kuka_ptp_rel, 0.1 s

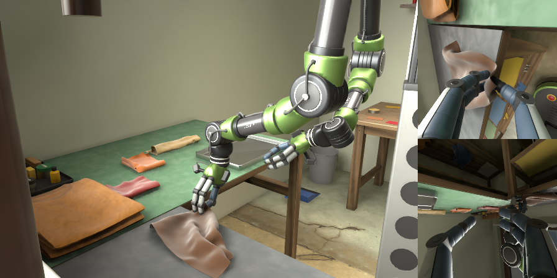R joints -84 -26 89 -66 -87 7, 301 -26 105, 75 43 -50, -50 87 0, 40, tips 0 -29 146, 12 28 147, -12 28 147. L joints -16 -2 71 -5 -70 100, 417 232 17, 11 70 -71, -11 -70 -70, 0, tips 0 10 146, 12 -4 146, -12 -3 146. Torso joints 774. Base. Camera -74 1053 534, 47 -83 -30, -87 -48 -1

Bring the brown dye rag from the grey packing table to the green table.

R: GRIP(40.1)
L: PTP_REL {A1 0.42, A2 -1.23, A3 3.60, A4 0.13, A5 -2.27, A6 -2.00}
L: SET_index({index_x 0.0, index_y -0.3, index_z 1.0})
